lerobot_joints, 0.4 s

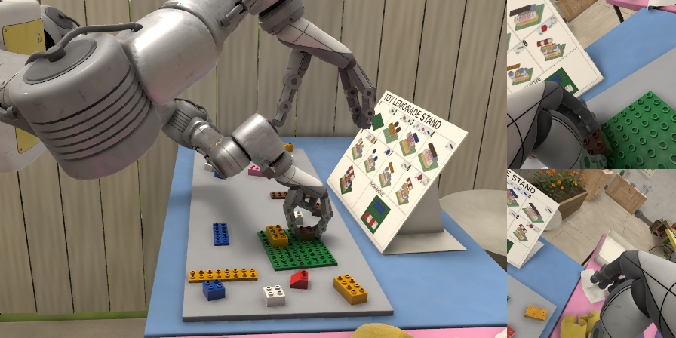R joints 68 68 -34 106 -111 92 -134, 611 -250 349, 0 0 -100, 100 0 0, 104, tips 9 -10 133, 25 112 135, 7 113 135, -11 113 131. L joints 50 22 -63 99 18 -90 81, 654 2 39, 1 -1 -100, -100 -10 -1, 28, tips 15 -28 134, 26 -73 135, 7 -72 135, -11 -47 60. Torso joints 696. Base. Camera 447 -998 538, 9 94 -34, 100 -8 2
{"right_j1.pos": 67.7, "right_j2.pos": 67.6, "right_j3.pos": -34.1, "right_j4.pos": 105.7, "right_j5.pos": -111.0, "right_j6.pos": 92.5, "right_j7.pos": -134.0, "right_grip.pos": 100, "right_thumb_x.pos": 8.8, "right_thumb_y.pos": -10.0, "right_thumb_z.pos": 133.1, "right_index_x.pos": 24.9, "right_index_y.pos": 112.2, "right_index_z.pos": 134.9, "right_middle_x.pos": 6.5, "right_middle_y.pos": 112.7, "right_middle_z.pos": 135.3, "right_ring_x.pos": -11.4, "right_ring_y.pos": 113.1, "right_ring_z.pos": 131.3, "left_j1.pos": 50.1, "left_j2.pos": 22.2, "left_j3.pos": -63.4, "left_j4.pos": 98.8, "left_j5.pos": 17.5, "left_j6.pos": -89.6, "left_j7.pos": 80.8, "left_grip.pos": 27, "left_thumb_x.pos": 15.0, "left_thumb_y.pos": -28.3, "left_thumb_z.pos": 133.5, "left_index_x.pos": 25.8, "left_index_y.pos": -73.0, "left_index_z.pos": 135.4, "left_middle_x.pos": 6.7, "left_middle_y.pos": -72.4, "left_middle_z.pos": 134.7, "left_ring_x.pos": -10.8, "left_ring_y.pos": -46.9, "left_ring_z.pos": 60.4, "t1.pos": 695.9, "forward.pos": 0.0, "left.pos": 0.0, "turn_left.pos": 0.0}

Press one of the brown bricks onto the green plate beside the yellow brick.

{"right_j1.pos": 67.8, "right_j2.pos": 67.7, "right_j3.pos": -34.1, "right_j4.pos": 105.9, "right_j5.pos": -110.9, "right_j6.pos": 92.6, "right_j7.pos": -133.9, "right_grip.pos": 100, "right_thumb_x.pos": 8.8, "right_thumb_y.pos": -9.9, "right_thumb_z.pos": 133.1, "right_index_x.pos": 24.9, "right_index_y.pos": 112.2, "right_index_z.pos": 134.9, "right_middle_x.pos": 6.5, "right_middle_y.pos": 112.7, "right_middle_z.pos": 135.4, "right_ring_x.pos": -11.4, "right_ring_y.pos": 113.0, "right_ring_z.pos": 131.4, "left_j1.pos": 50.0, "left_j2.pos": 22.2, "left_j3.pos": -63.3, "left_j4.pos": 99.3, "left_j5.pos": 17.6, "left_j6.pos": -90.0, "left_j7.pos": 80.8, "left_grip.pos": 31, "left_thumb_x.pos": 14.3, "left_thumb_y.pos": -25.6, "left_thumb_z.pos": 133.2, "left_index_x.pos": 25.8, "left_index_y.pos": -76.8, "left_index_z.pos": 134.9, "left_middle_x.pos": 6.6, "left_middle_y.pos": -76.5, "left_middle_z.pos": 134.8, "left_ring_x.pos": -10.8, "left_ring_y.pos": -47.0, "left_ring_z.pos": 60.4, "t1.pos": 695.7, "forward.pos": 0.0, "left.pos": -0.1, "turn_left.pos": 0.0}
